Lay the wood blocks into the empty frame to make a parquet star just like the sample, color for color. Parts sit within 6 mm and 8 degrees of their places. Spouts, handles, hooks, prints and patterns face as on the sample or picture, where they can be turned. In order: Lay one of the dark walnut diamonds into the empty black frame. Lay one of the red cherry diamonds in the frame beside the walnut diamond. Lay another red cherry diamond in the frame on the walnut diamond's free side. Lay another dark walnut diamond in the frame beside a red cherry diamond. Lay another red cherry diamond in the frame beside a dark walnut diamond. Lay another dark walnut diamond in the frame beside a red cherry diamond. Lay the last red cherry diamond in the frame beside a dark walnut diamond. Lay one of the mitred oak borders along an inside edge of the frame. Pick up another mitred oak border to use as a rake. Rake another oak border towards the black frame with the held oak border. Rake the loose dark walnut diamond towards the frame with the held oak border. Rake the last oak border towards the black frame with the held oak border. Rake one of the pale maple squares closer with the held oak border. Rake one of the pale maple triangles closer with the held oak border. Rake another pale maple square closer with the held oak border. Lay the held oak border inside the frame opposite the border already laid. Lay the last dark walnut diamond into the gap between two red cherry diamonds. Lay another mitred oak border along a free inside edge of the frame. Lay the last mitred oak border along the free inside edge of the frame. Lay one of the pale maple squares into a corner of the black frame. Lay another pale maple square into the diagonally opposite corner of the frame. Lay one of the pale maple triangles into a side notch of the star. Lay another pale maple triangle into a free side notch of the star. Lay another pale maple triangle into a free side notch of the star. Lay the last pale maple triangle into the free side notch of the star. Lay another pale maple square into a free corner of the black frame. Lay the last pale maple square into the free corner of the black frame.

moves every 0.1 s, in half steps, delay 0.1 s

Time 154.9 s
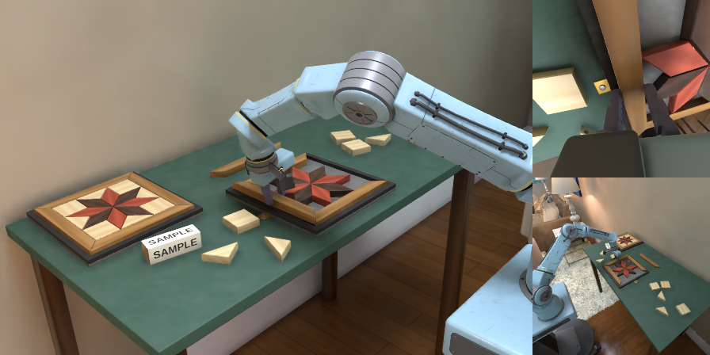C527 R495659538514598515570480569030e537575475

R500508500
R500506500500500500500
hold
hold
R500500500500500500510
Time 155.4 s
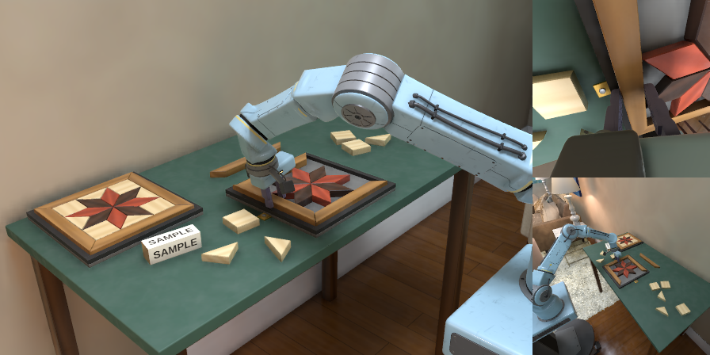C527 R495660538514598515570480569030e537576475

R500500500500500500506
hold
hold
hold
R499494502500498500500
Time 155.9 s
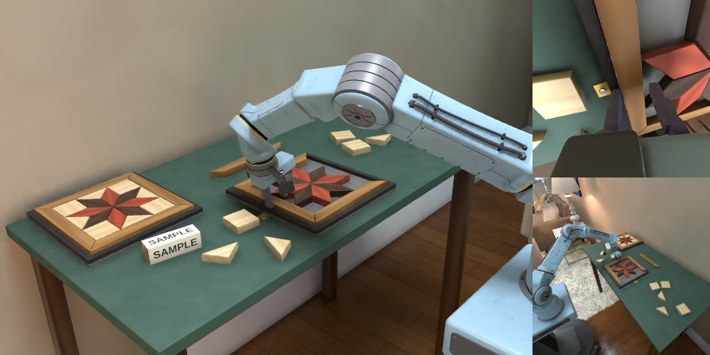C527 R495660538514598515570480569036e537576475

R497484503500496500500
R494476521502488504500
R487472541503476505500
R482478567507460508500
R475490585508446512500
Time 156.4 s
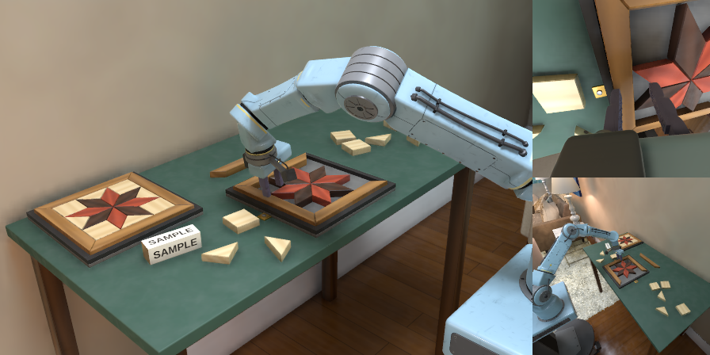C527 R493655547507598520557480580036e539574481

R474498600511438512500
R474500605515436510500
R472500608519436508500
R472500608522436508500
R473502607525438507500
